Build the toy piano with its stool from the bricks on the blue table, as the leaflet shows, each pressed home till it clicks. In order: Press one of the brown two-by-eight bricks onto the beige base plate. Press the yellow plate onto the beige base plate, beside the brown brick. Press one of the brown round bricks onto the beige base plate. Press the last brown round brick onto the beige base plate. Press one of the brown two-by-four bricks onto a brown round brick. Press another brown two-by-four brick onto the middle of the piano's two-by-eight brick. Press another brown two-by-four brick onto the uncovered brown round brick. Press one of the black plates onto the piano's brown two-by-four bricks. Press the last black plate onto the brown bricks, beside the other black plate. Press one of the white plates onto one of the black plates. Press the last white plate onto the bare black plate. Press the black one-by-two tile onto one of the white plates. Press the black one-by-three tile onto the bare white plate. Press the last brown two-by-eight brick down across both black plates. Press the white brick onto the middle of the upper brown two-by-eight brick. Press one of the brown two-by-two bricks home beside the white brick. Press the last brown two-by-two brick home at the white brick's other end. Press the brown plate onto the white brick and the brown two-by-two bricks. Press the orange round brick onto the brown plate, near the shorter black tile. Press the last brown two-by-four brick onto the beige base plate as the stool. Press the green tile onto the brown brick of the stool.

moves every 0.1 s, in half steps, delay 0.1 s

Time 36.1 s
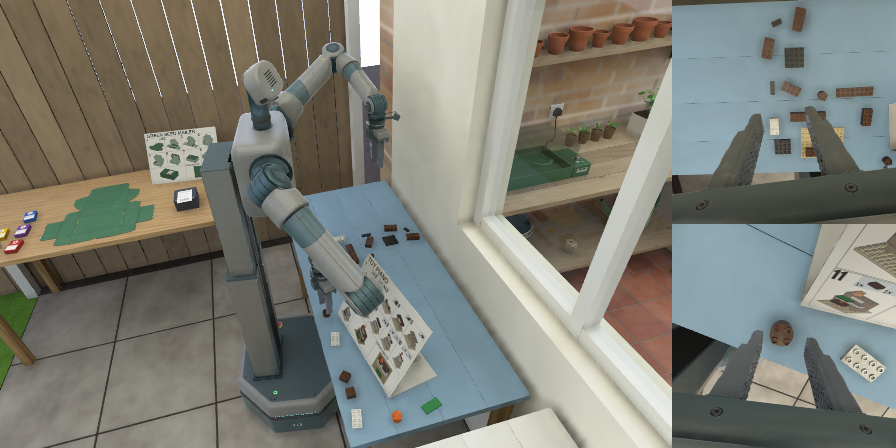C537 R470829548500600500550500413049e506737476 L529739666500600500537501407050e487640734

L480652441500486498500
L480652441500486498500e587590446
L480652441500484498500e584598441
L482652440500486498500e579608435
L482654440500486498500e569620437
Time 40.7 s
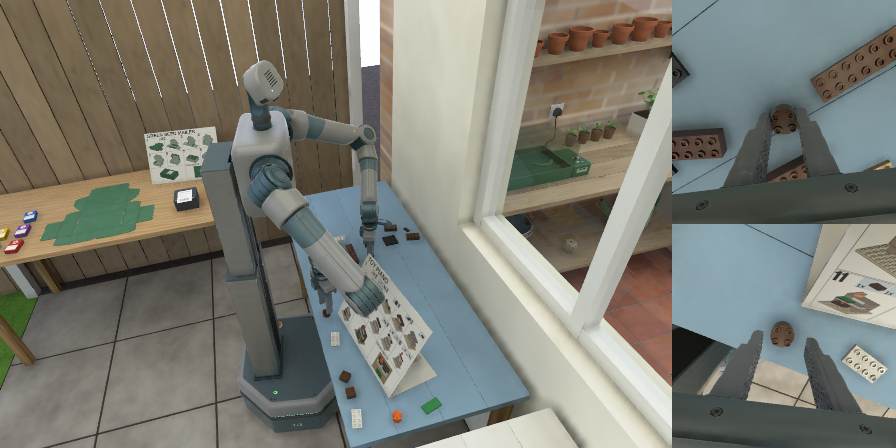C537 R470829549500600500550500413049e506737477 L518837631500600500485500401030e514719698

L406440447500476500500e498516490
L374448429500466500500e493544473
L360456420500462500500e487564456
L357470418500460502500e479582443
L364480423500464500500e473588436
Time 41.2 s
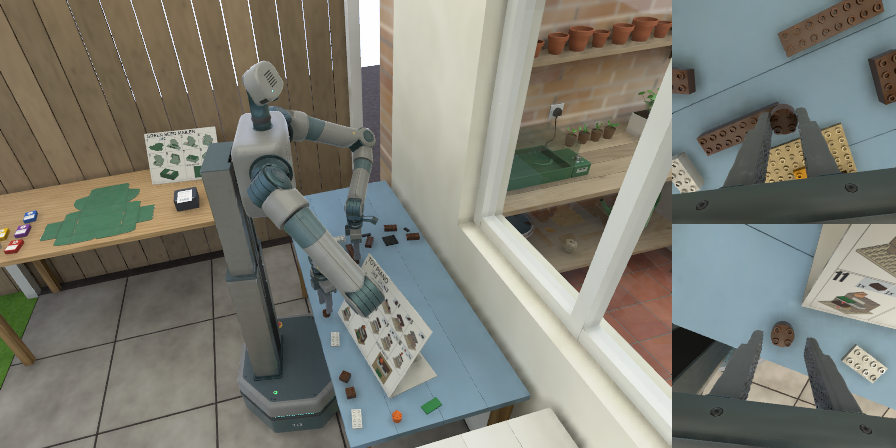C537 R470829549500600500550500413049e506737477 L500826620501600500503500400030e513724696

L385496435500470500500e470584439
L408512449500478500500e470572449
L443524468
L471530485498494500500
L491522498
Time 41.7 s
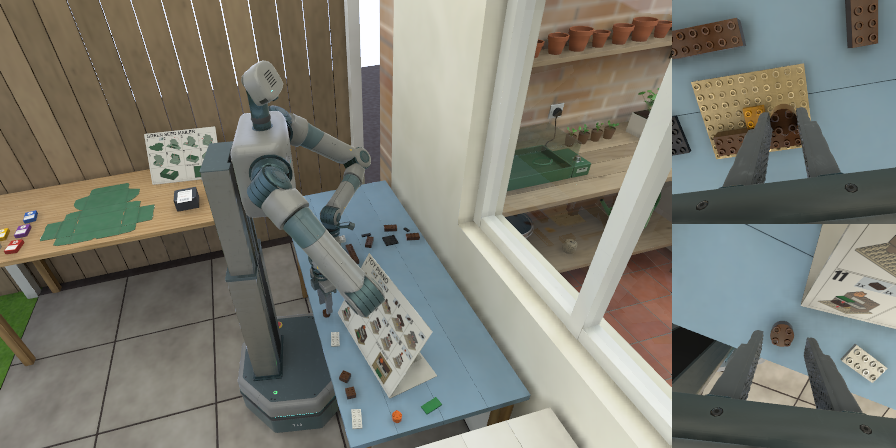C537 R470829549500600500550500413049e506737477 L477826607500600500524500403030e506740684

hold
hold
hold
hold
L499498496500510502500
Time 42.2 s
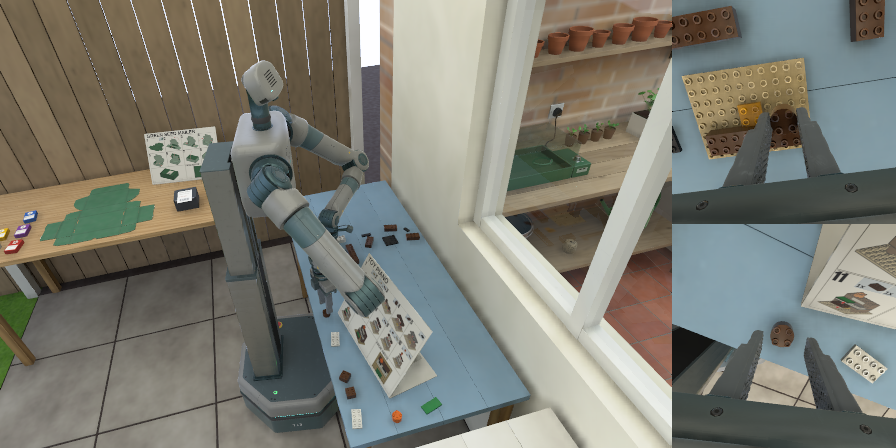C537 R470829549500600500550500413049e506737477 L476829607500600499525499403030e505742684

L499498496501518504500
L499502496501518504500
L500508498
L498516500
L496522501
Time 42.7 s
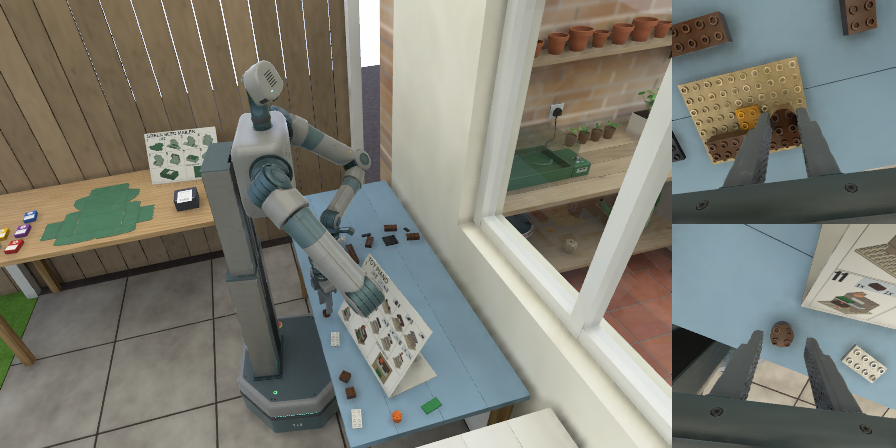C537 R470829549500600500550500413049e506737477 L476830606498600500516500401030e506741682

L494522501
L494520501e497506496
L496516501
L498516500
L498518500
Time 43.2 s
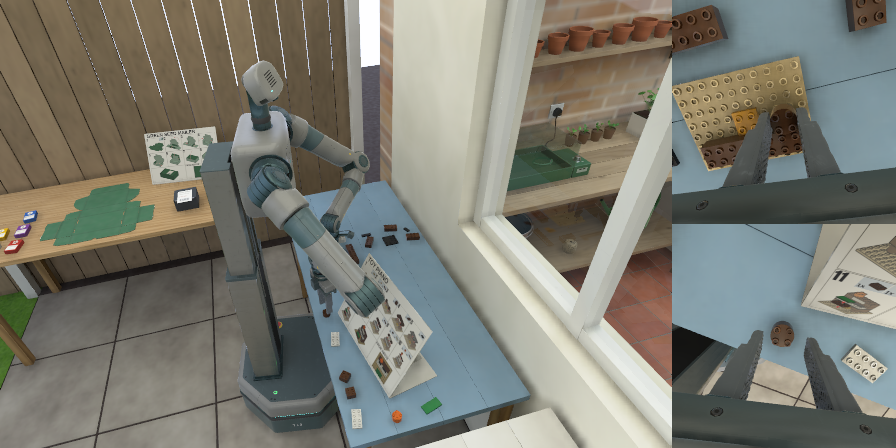C537 R470829549500600500550500413049e506737477 L476834606498600500516500401030e505743682

L498522500
L498516500
hold
L498504500
L498498500
hold
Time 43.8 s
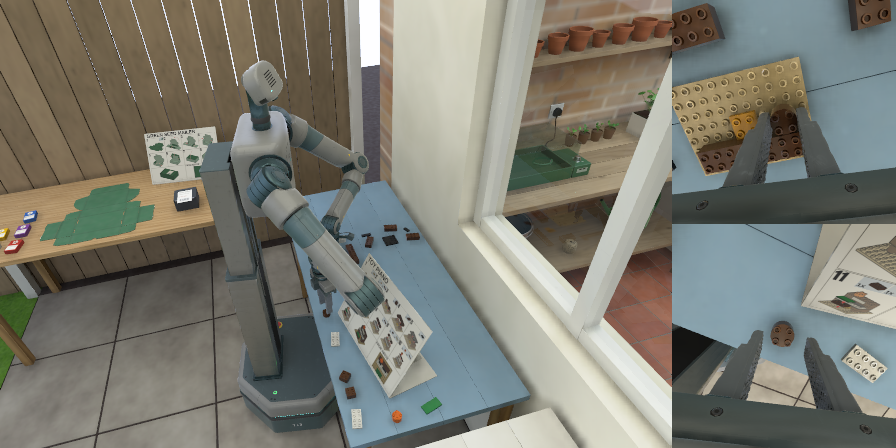C537 R470829549500600500550500413049e506737477 L476836606498600500516500401030e505744682

L498496500
R498498500
hold
hold
hold
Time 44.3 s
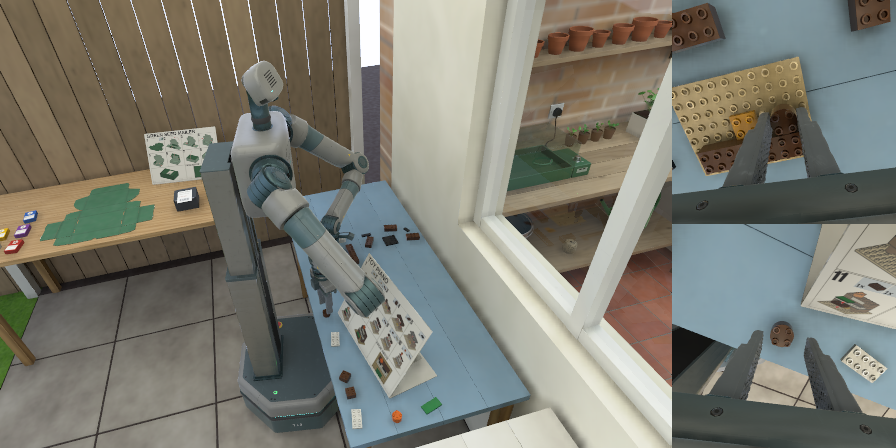C537 R470829549500600500550500413049e506737477 L476836606498600500516500401030e504744682

R496518503
R497538505
R497548505
R496542503
R498528500
R498518500500500500460 L498500500500500500511
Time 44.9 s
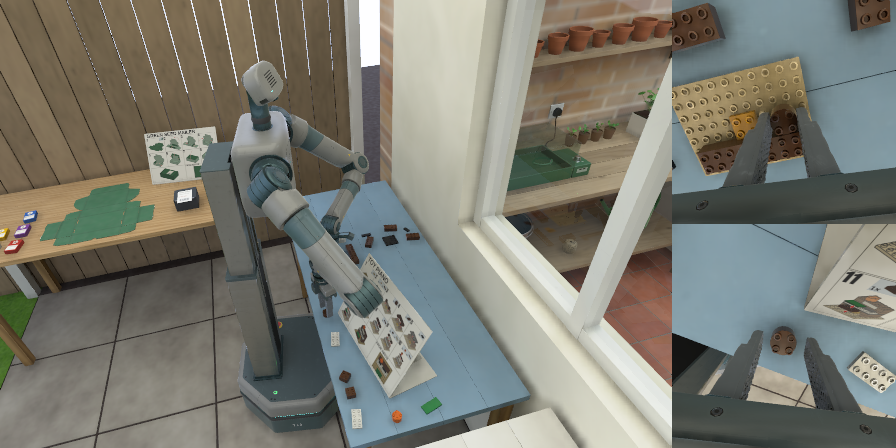C537 R469836549500600500550500413049e505740478 L476836606498600500516500401030e504744682

R498508500500500500460
R498502500500500500460
R498500500500500500490
R498500500500500500490 L498494502
R498500500500500500490 L498478502
R498498502 L505458503e519476504
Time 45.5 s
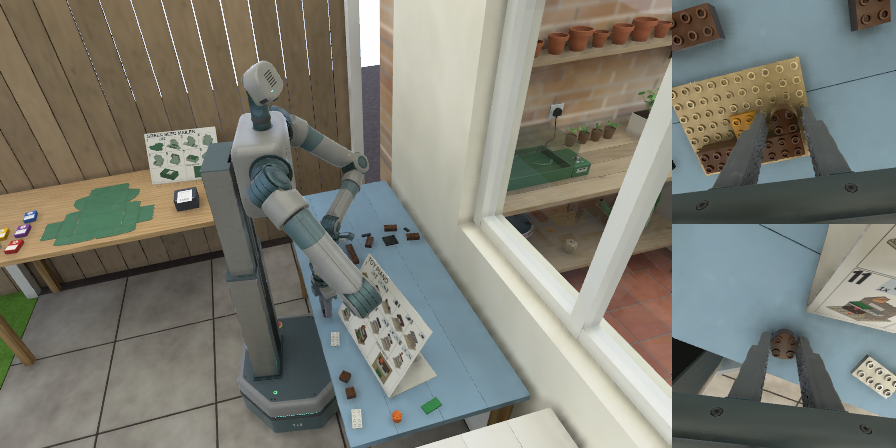C537 R469838549500600500550500413030e504741479 L476836606498600500516500401041e504744682

R499484506 L529438511e532454516
R499468516 L560424523500500500509e543430530
R500454551500504500500 L595424538e545410550
R499450590500508500500 L617428546500500500500e542400559
R499456627500512500500 L632436551e536396560
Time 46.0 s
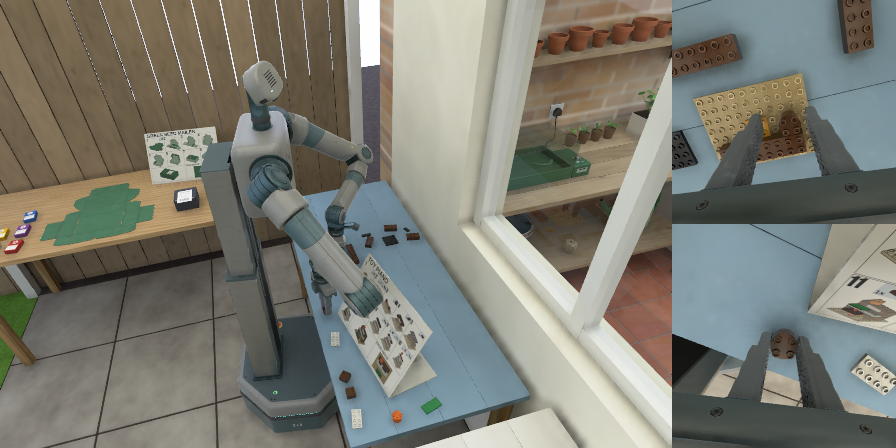C537 R469834552500600500549500413030e506740480 L484824609498600500516500401050e511734686

R498464645500514500500 L637440552500500498500e530400557
R498472653500516498500 L639444554e523404553
R498476653500516498500 L639446554e516412548
R498480655500516498500 L639448554502500498500e512418540
R498482655502518500500 L636454551e509430533
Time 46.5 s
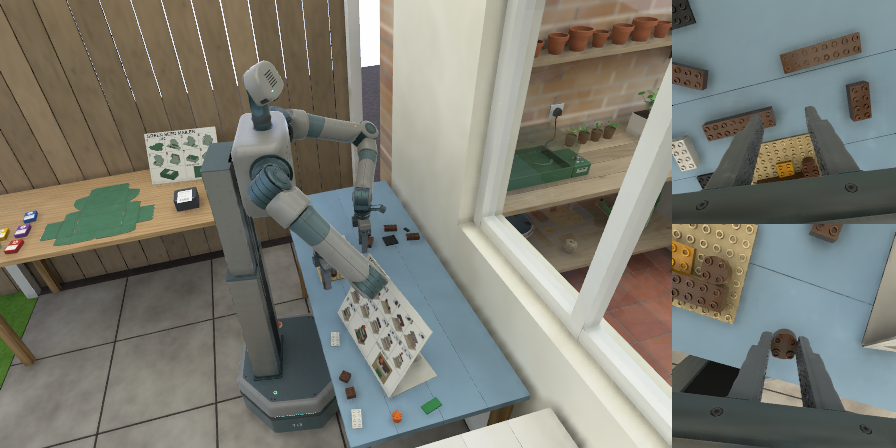C537 R470826584500600500539500408030e511752515 L516810621499600500516500401050e517709700

R500484655502518500500 L623464547e507444523
R499486651502516500500 L605478538500500498500e505462513
R499490641502514500500 L575494528
R499496627502512500500 L548506517
R500508602502508500500 L522508508
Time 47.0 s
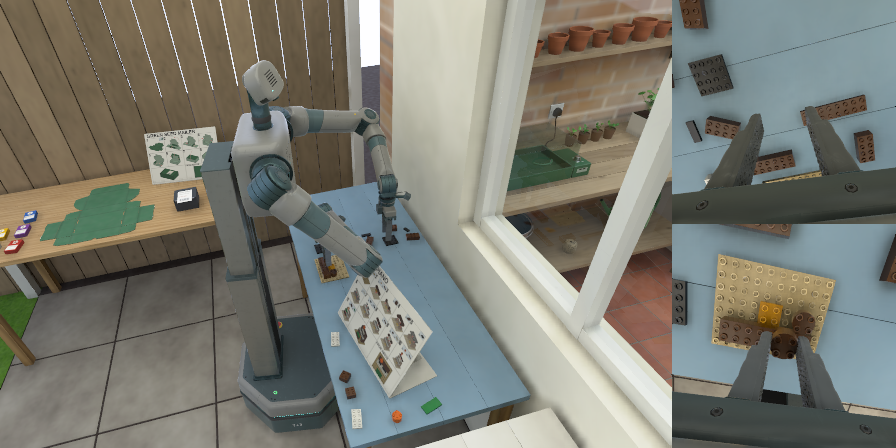C537 R470824616500600499528499404030e507756543 L539805630499600500516500401050e518702703

R499520578502506500500
R499528545
R498526519
R499518504e489508498
hold
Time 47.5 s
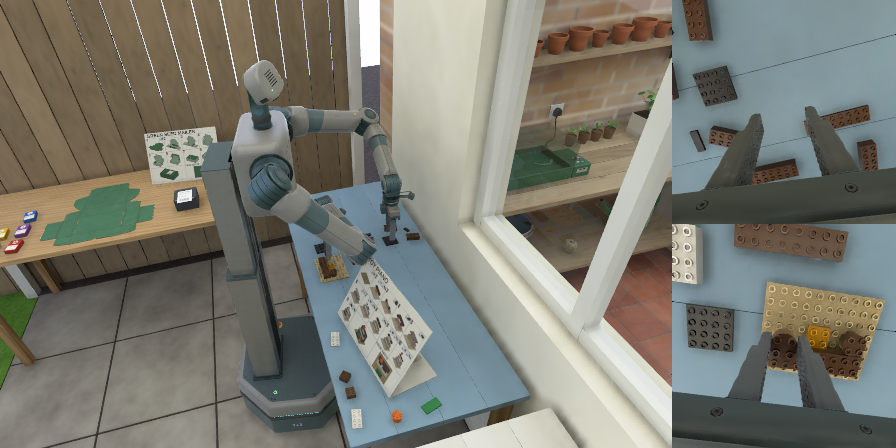C537 R470828629500600500525500403030e504756552 L541806631500600500516500401050e518702703

hold
hold
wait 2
R497498496 L499498496
hold
hold
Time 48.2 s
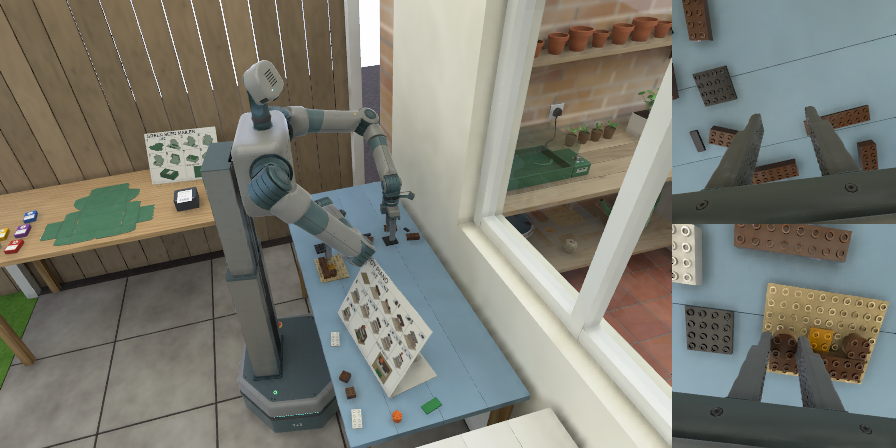C537 R470829629500600500525500403030e503757552 L541806630500600500516500401050e518702703

R499498496
hold
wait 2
R500506498
R500512498
R500520498
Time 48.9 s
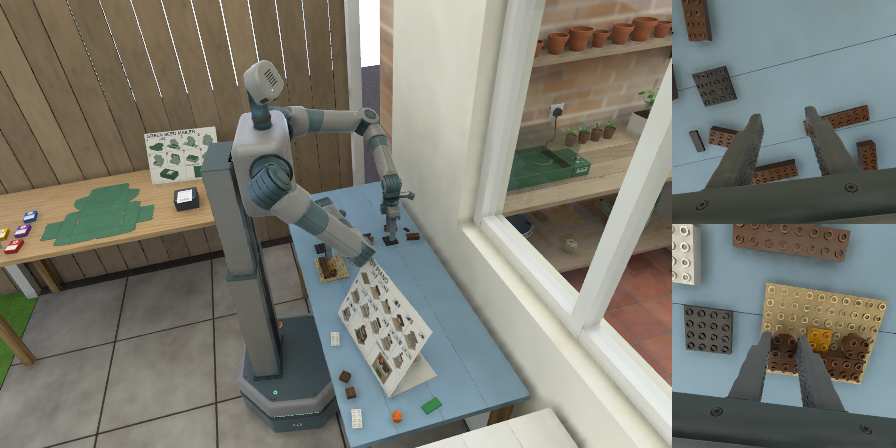C537 R470829629500600500525500403030e504757551 L541806630500600500516500401050e518702703

R500524498
R498524498
R496520499
R496516499
R498514498
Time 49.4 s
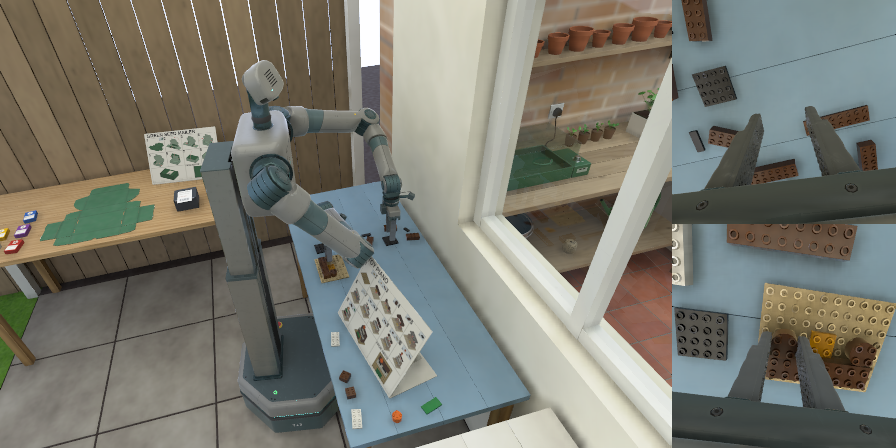C537 R470834629500600500525500403030e502758551 L541806630500600500516500401050e518702703

R498516498
R500520498
R500520498
R500514498
R500508498
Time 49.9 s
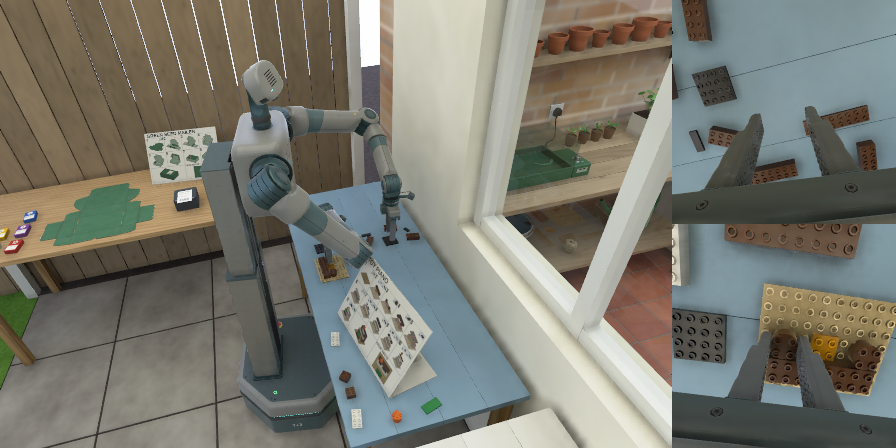C537 R470836629500600500525500403030e502759551 L541806630500600500516500401050e518702703

R500502498
hold
R500500498
hold
hold
R499500496500500500512
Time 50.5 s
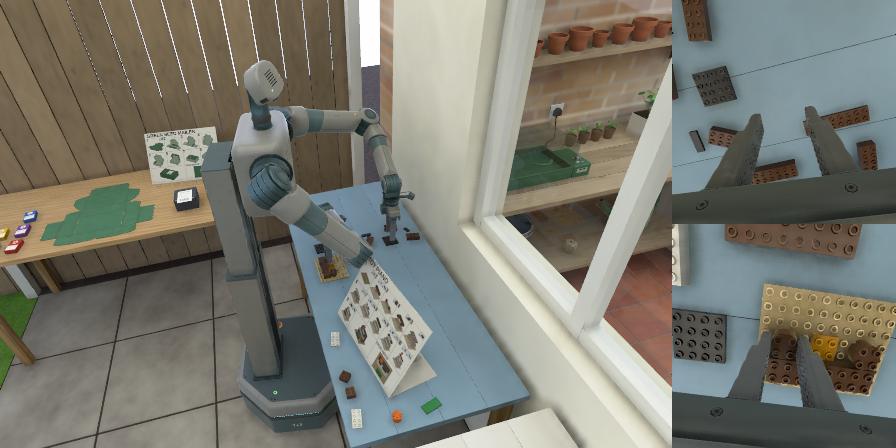C537 R470836629500600500525500403030e502759551 L541806630500600500516500401050e518702703

hold
hold
hold
R498496498 L498498500
R498480498 L497494515
R502460498500504500500 L495490538
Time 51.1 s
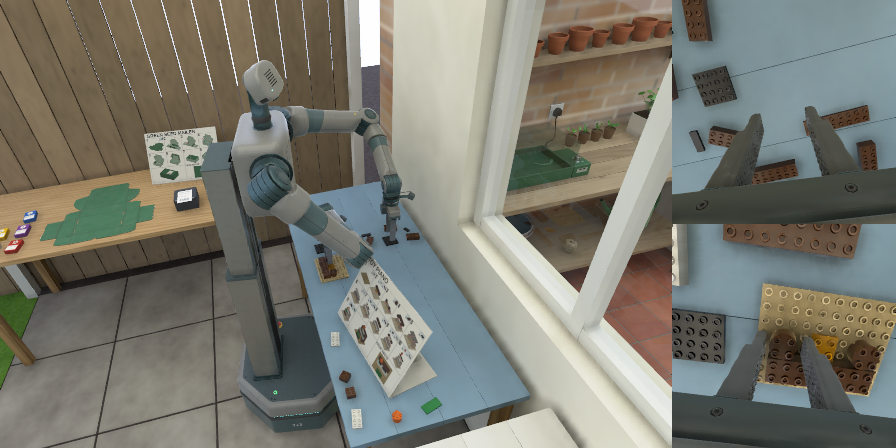C537 R470836629500600500525500403042e502759551 L541806630500600500516500401050e518702704

R511446486500528500500e506500480 L492482573
R523444473500554500508e498510458 L490480602
R534456457500578500500e497514442 L490486612
R541468449500590500500e506506438 L490496602
R542482447500596498500e510500439 L492510571
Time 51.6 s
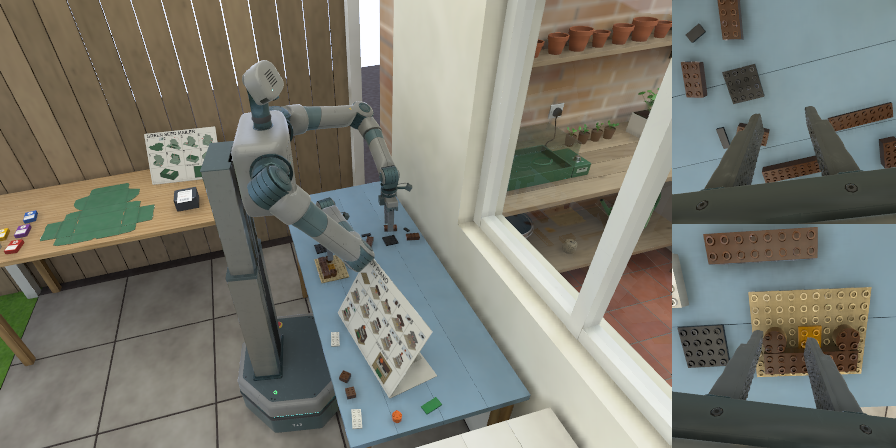C537 R474826624500600500493500400050e503760543 L540803648500600500516500401050e508697719

R543490449500596498500e513496442 L496518540
R542492453500596500500e508498445 L497516517
R540494453500596500500e508496447
R538494454500598500500e504498448 L498502500
R534496457500596500500e505494452
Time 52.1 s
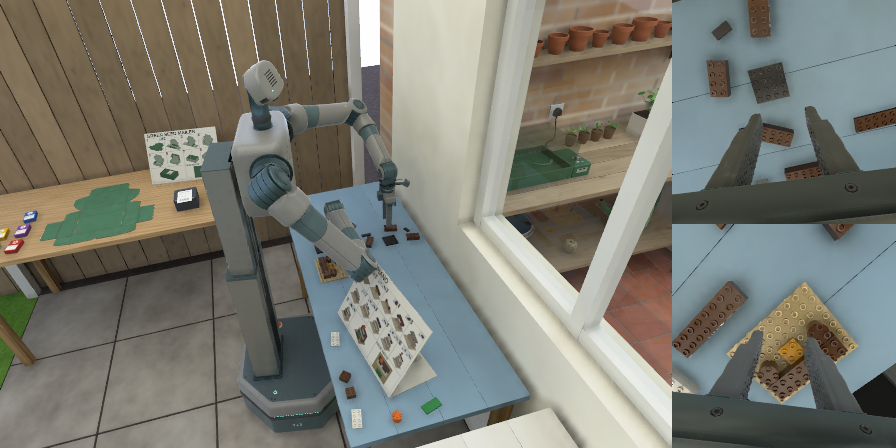C537 R483824614500600500430500429050e504759531 L540806656500600500516500401050e505698722

R535496458500596500500e494504450
R536498456500596500500e499498453
R536498456500596500500e490504451
R536498456500596498500e486504452
R536500456500596498500e489500453
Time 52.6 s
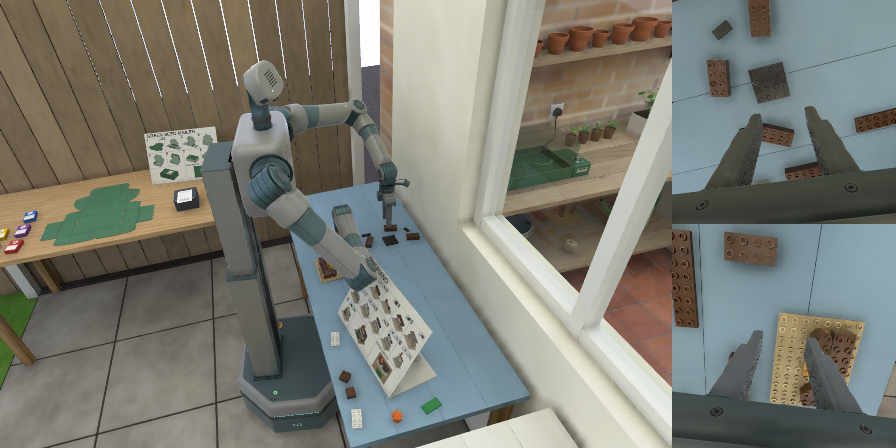C537 R490824606500600500401500485050e504759523 L539806656500600500516500401050e505698722

R536500456500598498500e485504454
R538502454500598500500e487502454
R538502454500596500500e489500453
R541504451500596500500e483500454
R543506451500594500500
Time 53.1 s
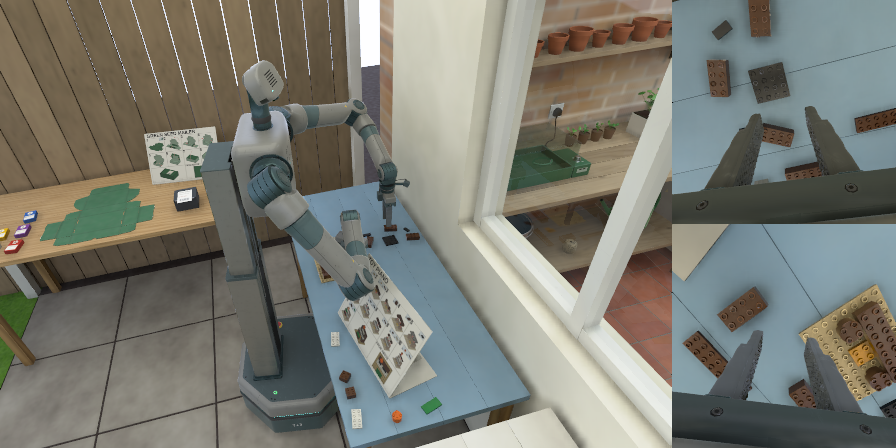C537 R499824597500600500416500554050e500760512 L539806656500600500516500401050e505698722

R541512449500590500500
R539516451500580498500
R529520462500562498500
R520520476500544498500
R510514488500524500500
